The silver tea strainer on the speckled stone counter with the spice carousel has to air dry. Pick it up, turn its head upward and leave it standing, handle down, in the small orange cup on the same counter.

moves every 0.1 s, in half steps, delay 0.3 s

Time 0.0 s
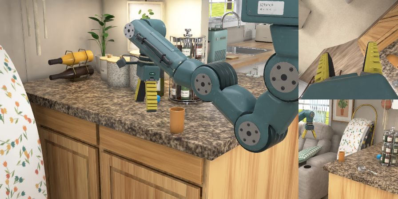C516 R497588544491600497469500595092e540555486

hold
B504500500
B513500500
B525500500
B538500500
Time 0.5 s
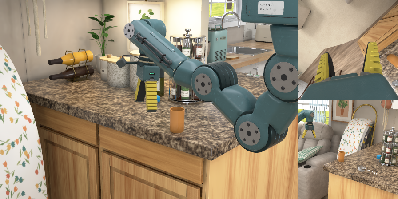C516 R497588544491600497469500595092e540555486

B548500501
B556500501
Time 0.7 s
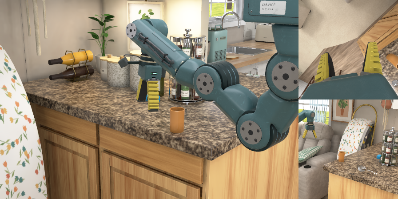C516 R500588547491600497469500595092e543555490

B560500500
B563500500
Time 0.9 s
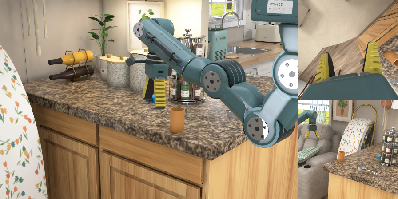C516 R507588555491600497469500595092e550555497

B562501501
B559501501
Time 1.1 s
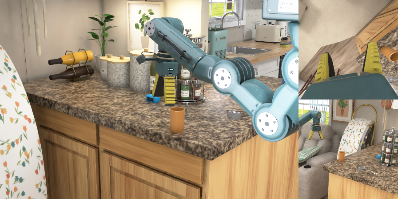C516 R518588568491600497469500595092e559555507

B553500500
B545499500
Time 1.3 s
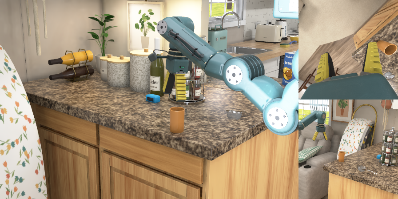C516 R525588576491600497469500595092e568555518

B534500500
B523500500
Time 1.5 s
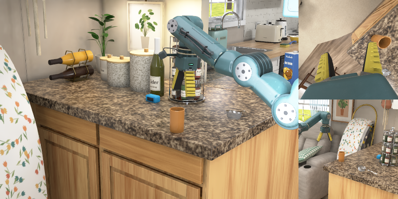C516 R535588587491600497469500595092e576555527

B510500500
hold
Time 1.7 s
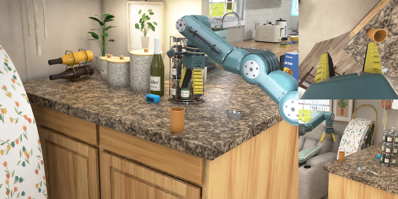C516 R539588591491600497469500595092e582555533

hold
hold
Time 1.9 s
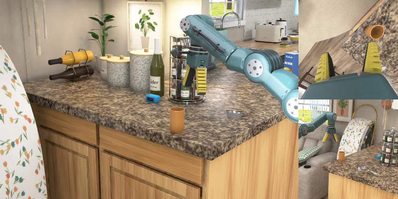C516 R541588593491600497469500595092e583555535

hold
hold
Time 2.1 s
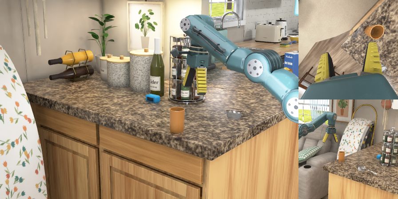C516 R540588592491600497468500595092e583555535

R508500507504488500500
R516500517508472499500
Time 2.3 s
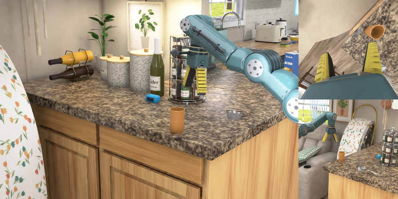C516 R540588592491600497469500595092e583555534

R524502524510460498500
R528502529514450496500
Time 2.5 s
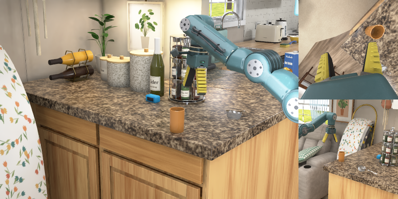C516 R541588594491600498462498593092e583555534

R531504530515444495500
R531504530515440493500
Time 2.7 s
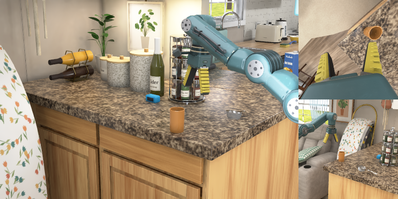C516 R543588596492600500452496587092e584556535

R529506531515440493500
R530506528516440491500
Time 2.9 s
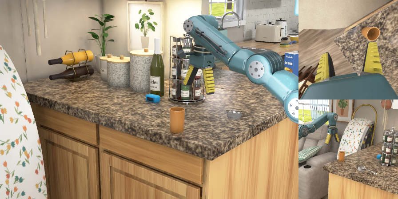C516 R547589600494600505430492571092e585557535

R529506526515440489500
R528508527515440489500
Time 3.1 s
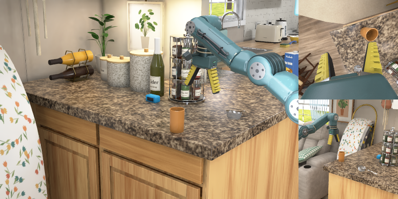C516 R551590603495599509415490553092e586558536

R528508527514440487500
R529508524513440485500
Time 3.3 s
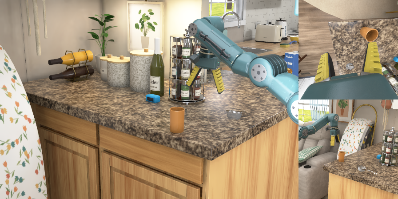C516 R553590605496599513407491537092e588559536

R527508525515440484500
R527510525514440483500
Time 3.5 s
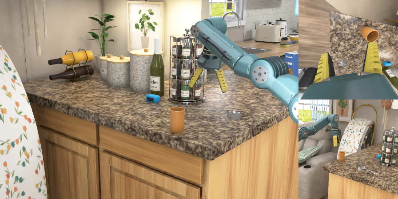C516 R556591608497598517401494514092e589561536

R526510523513442481500
R526510523512442479500
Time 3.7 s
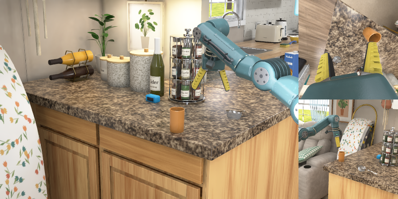C516 R559592611498598522400500491092e590562535

R526512523510442478500
R525510526512442477500
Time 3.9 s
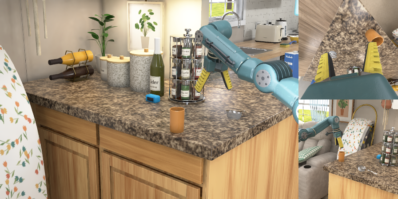C516 R562593614499596527405508470092e591564535

R524512524512442477500
R525514522511444475500
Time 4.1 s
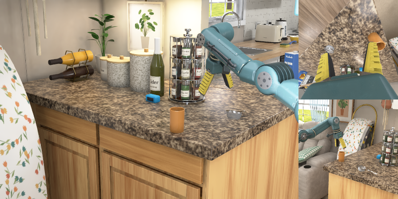C516 R565594616501595530415517450092e593565535

R526512523510444474500
R525512526509444472500
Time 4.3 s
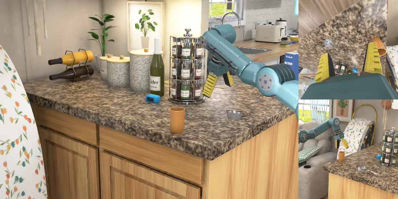C516 R568596620502593536434528430092e594566534

R524514524509446472500
R524516524510446469500
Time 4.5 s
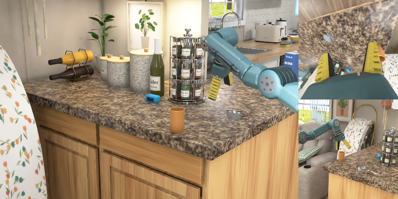C516 R570597622503592539448535422092e595568534

R524516524509446467500
R522518525507446468500
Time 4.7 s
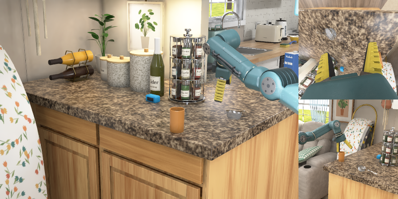C516 R574599625505590544475544413092e596569534

R523518527507448468500
R523518527508448465500
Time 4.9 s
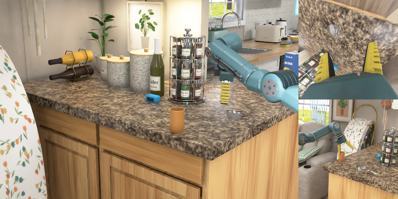C516 R576600627506588547493547412092e597571533

R523518527508450464500
R523520527508450464500
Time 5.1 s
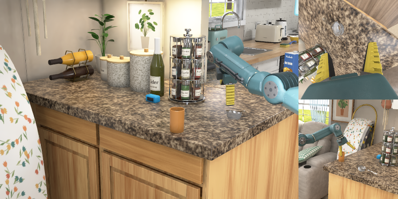C516 R579603631507585552523549416092e598572533

R521522528507450462500
R522524529506452460500
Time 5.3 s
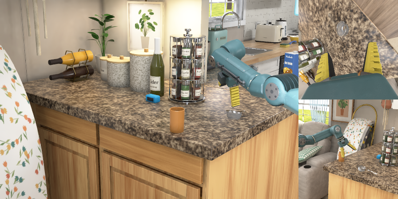C516 R581604633509584554539547421092e599573533

R521524532506452460500
R519524533506454460500
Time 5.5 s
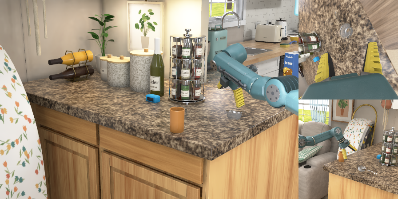C516 R584607637510580559565540435092e600575533

R518524529505460463500
R515522528503464468500
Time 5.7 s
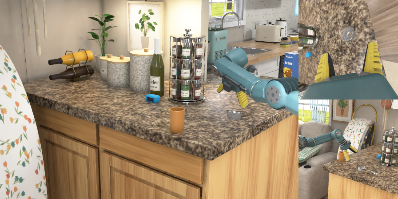C516 R586609640511578562577533445092e600576534

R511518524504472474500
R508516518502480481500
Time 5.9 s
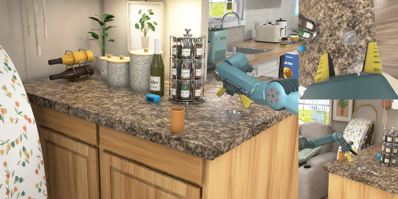C516 R588612643512575565589521459092e601577535

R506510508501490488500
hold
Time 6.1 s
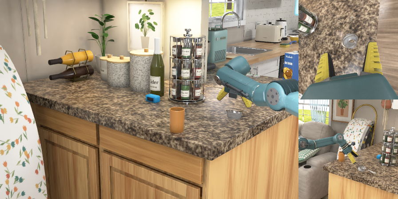C516 R589615647512573567595510471092e601578536

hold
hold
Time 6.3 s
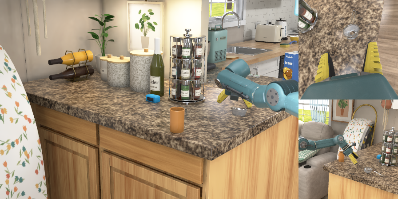C516 R590615647513573568596507474092e601578537

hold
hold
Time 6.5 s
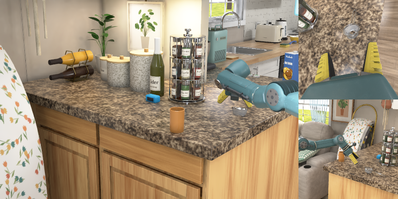C516 R589615647513572568596507474092e601578537

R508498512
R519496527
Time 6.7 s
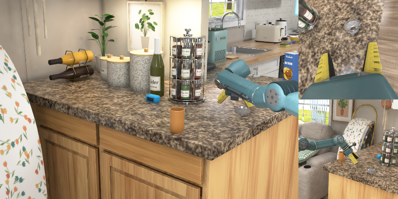C516 R589615647513572568596507474092e601578537

R530494541
R535492548
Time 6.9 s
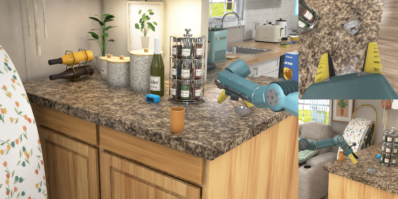C516 R590615648513572568596507474092e601578537

R533494549501500502500
R530498546
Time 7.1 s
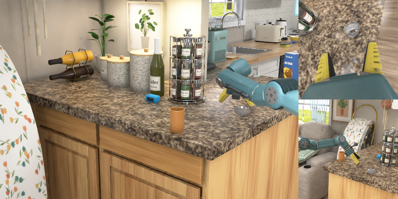C516 R593615653513572568596507474092e601576541

R523506536
R514508526
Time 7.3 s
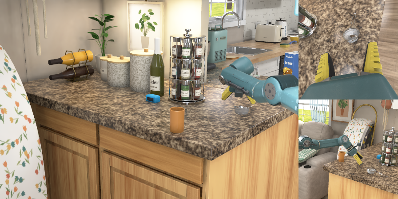C516 R597614658513572568596508474092e602574546

R506508513
hold
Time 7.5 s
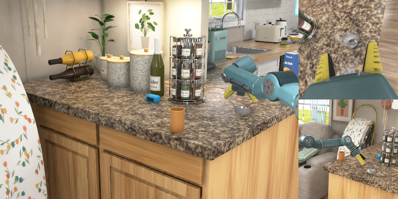C516 R600615663513572568596508474092e602573550

hold
hold
